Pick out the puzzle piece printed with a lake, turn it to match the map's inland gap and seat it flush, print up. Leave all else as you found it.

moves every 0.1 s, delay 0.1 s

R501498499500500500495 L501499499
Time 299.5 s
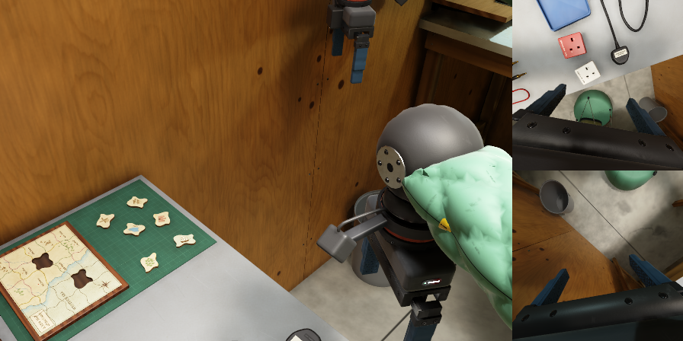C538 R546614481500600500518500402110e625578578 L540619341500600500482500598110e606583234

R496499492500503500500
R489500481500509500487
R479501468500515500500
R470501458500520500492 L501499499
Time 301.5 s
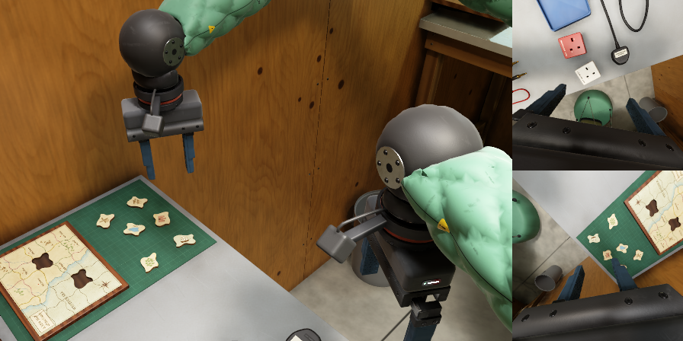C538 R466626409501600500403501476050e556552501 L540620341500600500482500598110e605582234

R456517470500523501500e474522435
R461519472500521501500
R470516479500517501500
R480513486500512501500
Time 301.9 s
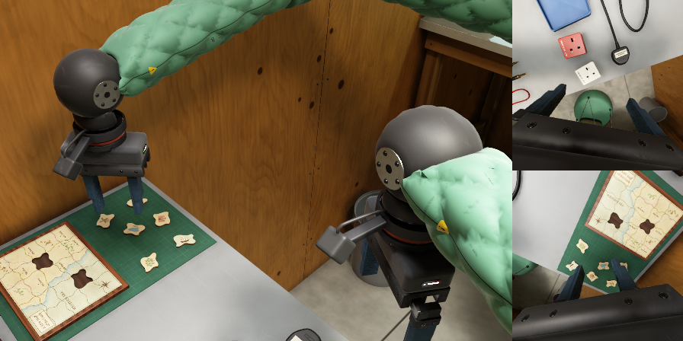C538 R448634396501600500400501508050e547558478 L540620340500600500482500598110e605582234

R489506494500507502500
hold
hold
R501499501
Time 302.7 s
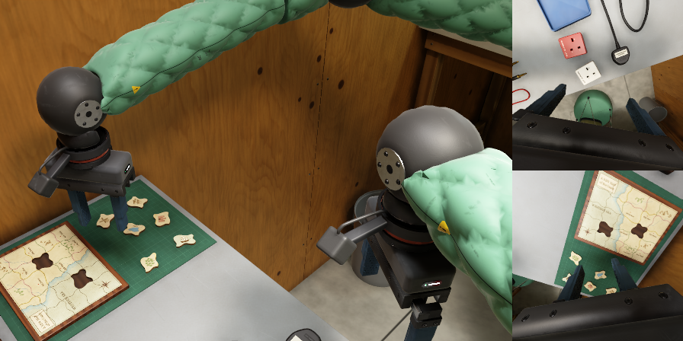C538 R444638394500600500402500517050e544562471 L540620340500600500482500598110e605582234

R512516533
R512521533500501500500
R510524526e500513513
R507523517
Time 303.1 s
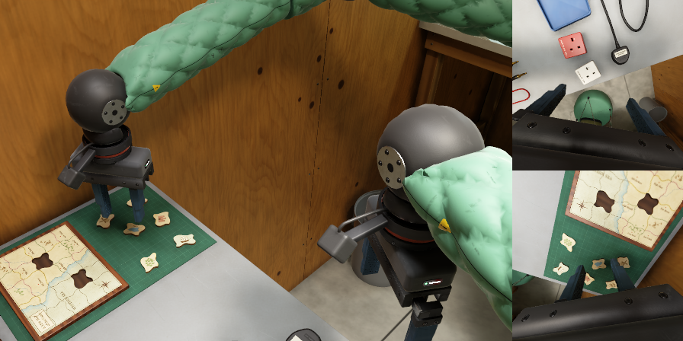C538 R448646407500600500402500518046e546564483 L540619341500600500481500598110e605582234

R504517508 L501499499
R502510503
R501503501
hold
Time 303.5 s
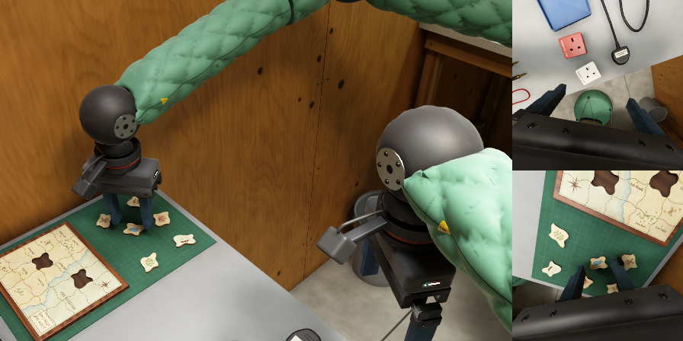C538 R449653410500600500402500518046e547566487 L540620340500600500482500598110e606582234

hold
hold
L501499500
R502498499
R502497499
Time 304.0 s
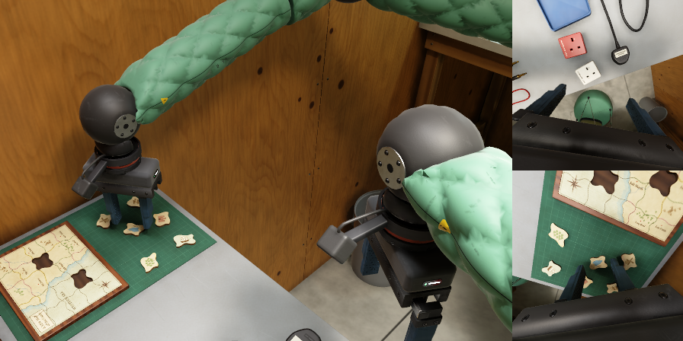C538 R449653410500600500402500518046e547566487 L540620341500600500482500598110e605582234

L501498501
R501497500
hold
hold
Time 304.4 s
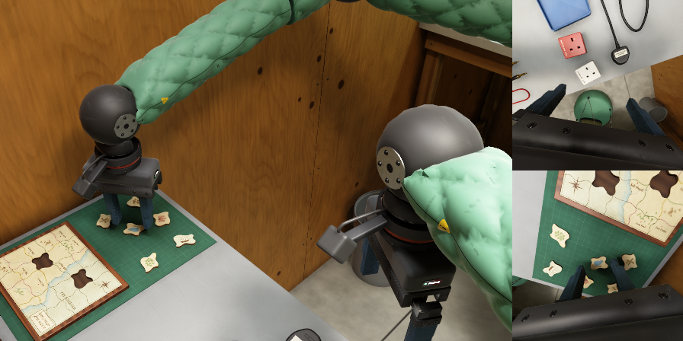C538 R449653410500600500402500518046e547566487 L540620341500600500482500598110e605582234

R501502500
R501507500
R501508500
R501507501
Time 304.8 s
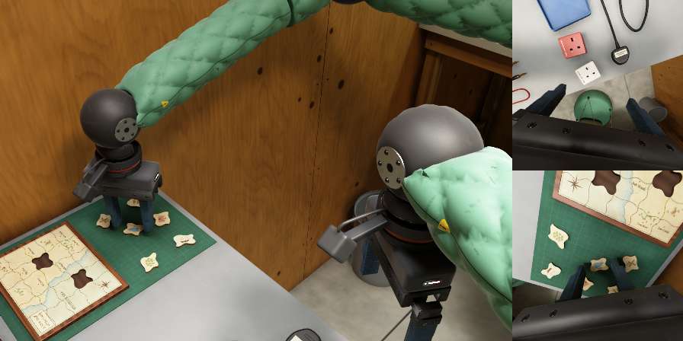C538 R449655410500600500402500518046e547567487 L540620341500600500482500598110e605582234

R501505501
R502503501
hold
R501499500
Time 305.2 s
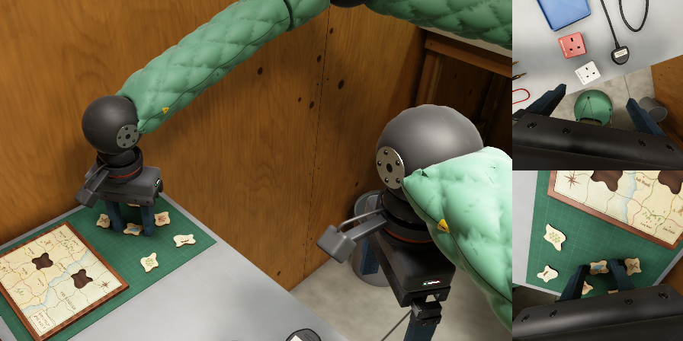C538 R449657410500600500402500518046e546568487 L540620341500600500482500598110e605582234

R501499500500500500493
hold
hold
R501498500500500500493
hold
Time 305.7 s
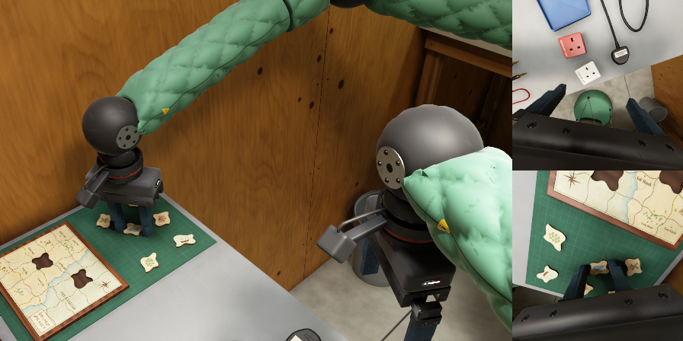C538 R449658410500600500402500518039e546569487 L540620341500600500482500598110e605582234

R501498500500500500493
hold
R501498500500500500493
hold
R501495501
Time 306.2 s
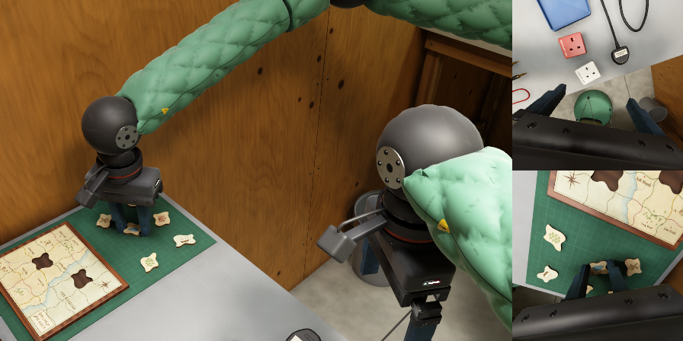C538 R449658410500600500402500518034e546569487 L540620341500600500482500598110e605582234

R501491501
R501486500
R502484500
R501486500
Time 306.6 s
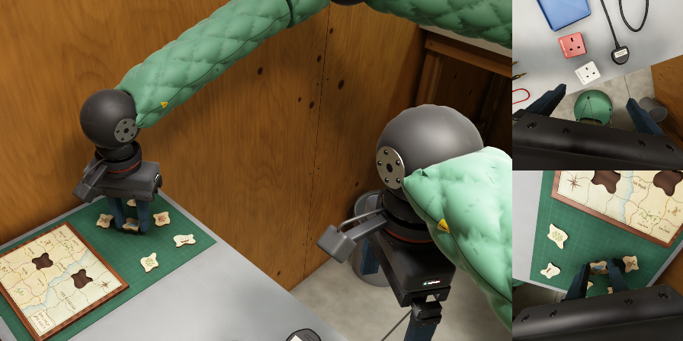C538 R449654410500600500402500518034e546567487 L540620341500600500482500598110e605582234

R501490500
R501494500
hold
hold
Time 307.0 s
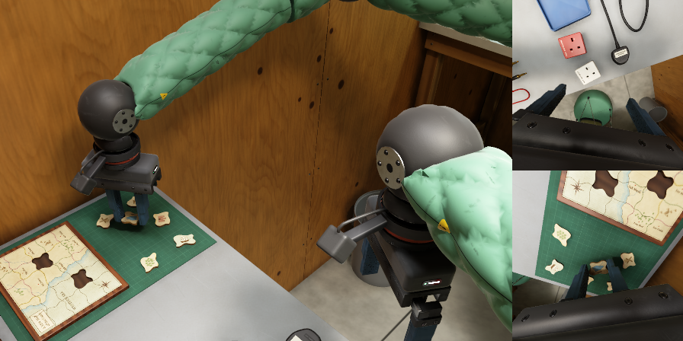C538 R449651410500600500402500518034e547566487 L540620341500600500482500598110e605582234

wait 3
R502498501
hold
R501498501
hold
hold
R493494496499505501490
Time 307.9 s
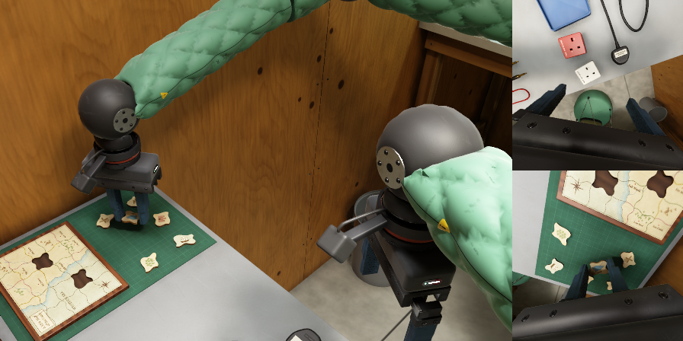C538 R449651410500600500402500518034e547566487 L540620341500600500482500598110e605582234

R483489490499511501500
R473486484498517501500
R466487480498521501500 L501499499
R462489478498523501500
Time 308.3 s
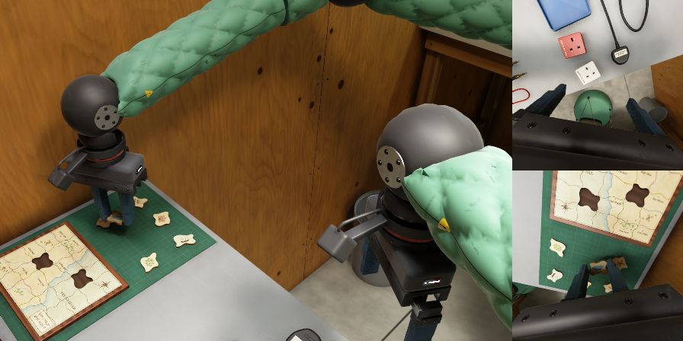C538 R442647406500600498405500532034e545567480 L540619341500600500481500598110e605582234

R462492478498524502500
R465495480498522503500
R469499483499519503500
R479502488500514502500 L501498501
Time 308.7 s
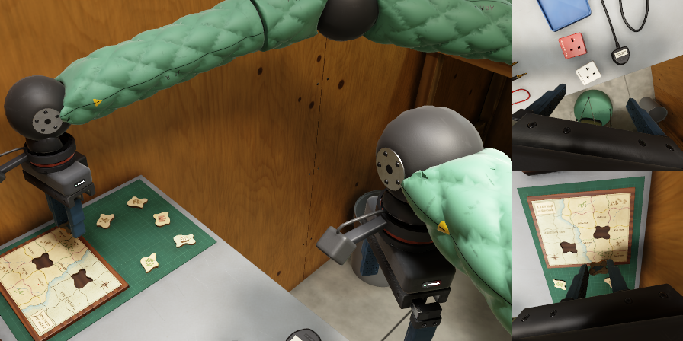C538 R426644397497600495422501562034e541574457 L540620340500600500482500598110e605582234

R489503493500510502500
R497502498
hold
R503499502500501500500
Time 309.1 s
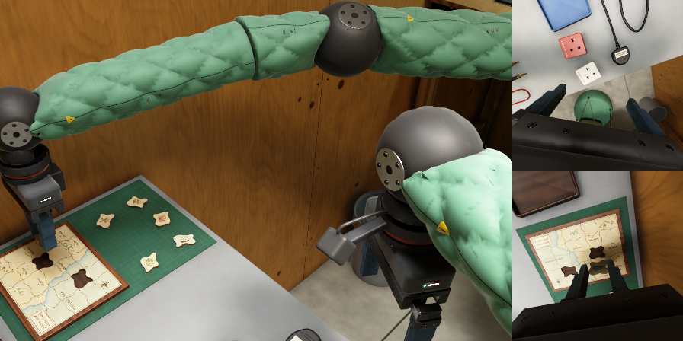C538 R419646393495600496432500573034e540581443 L540620340500600500482500598110e605582234

hold
R504499501500500500500 L501499501
R504499502
R502503500498499502500
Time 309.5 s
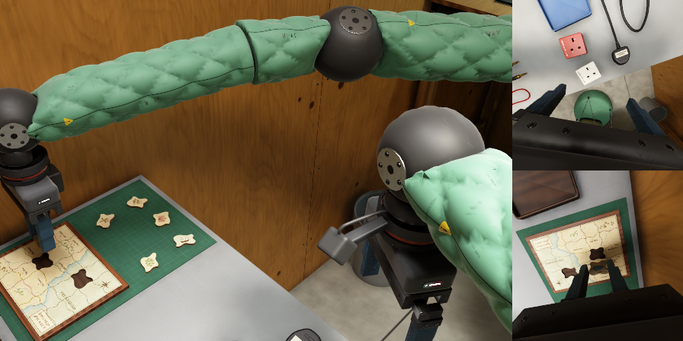C538 R418646392495600496433500574034e540582441 L540620340500600500481500598110e606582234

R500508497497499503500
R499513497497499503500
R500514497498499503500
R501512499
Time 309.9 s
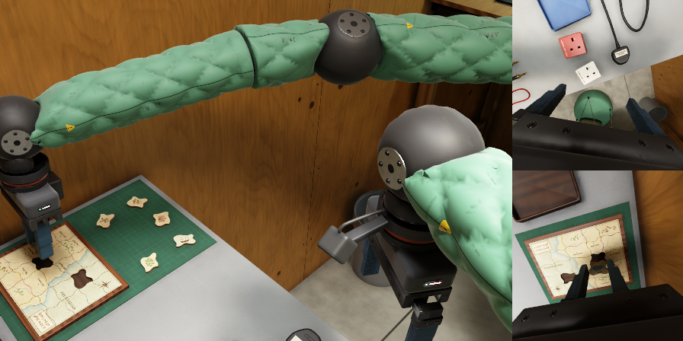C538 R417650391492599493432500573034e540584441 L540620340500600500482500598110e606582234

R503509501499500501500
R505506501
R505503502
R504501502
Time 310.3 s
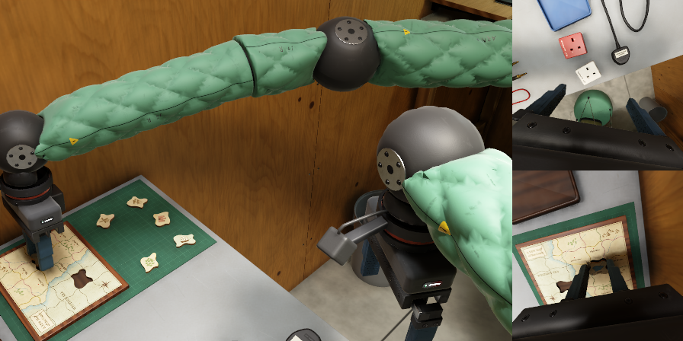C538 R416655390491599491431500573034e540586442 L540620340500600500482500598110e605582234

R504501502
hold
hold
hold
R504499502500500500510
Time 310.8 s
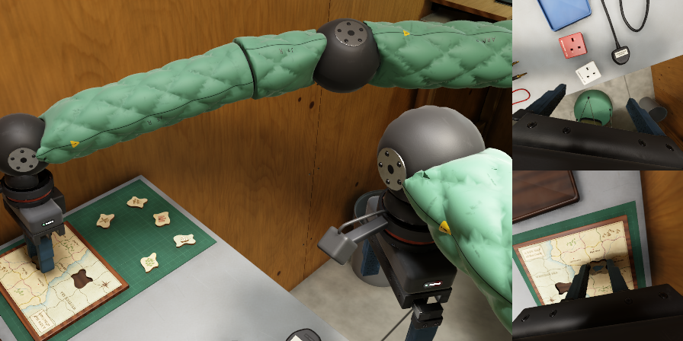C538 R416656390491599491431500573034e540587442 L540620340500600500482500598110e606582234

R504499502500500500508
hold
hold
hold
